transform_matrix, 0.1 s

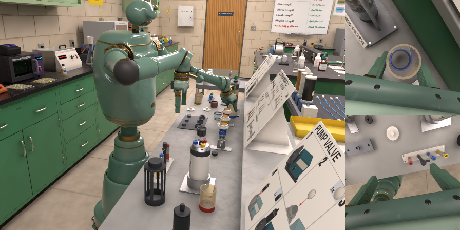R 360 -258 277, 0 0 -100, 0 -100 0, 110. L 571 403 83, 34 33 -88, 70 -71 0, 56. Base. Camera 602 -1400 645, -22 92 -33, 97 25 3
right matrix: 1.000 0.001 0.001 0.360 0.001 -1.000 0.005 -0.258 0.001 -0.005 -1.000 0.277; gripper: 0.110
left matrix: 0.629 0.701 0.335 0.571 0.618 -0.713 0.331 0.403 0.472 -0.001 -0.882 0.083; gripper: 0.056
base: 0.000 0.000 0.000

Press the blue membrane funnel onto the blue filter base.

right matrix: 1.000 0.001 0.002 0.360 0.001 -1.000 0.005 -0.258 0.002 -0.005 -1.000 0.277
left matrix: 0.671 0.650 0.357 0.567 0.573 -0.760 0.307 0.398 0.471 -0.002 -0.882 0.131; gripper: 0.046
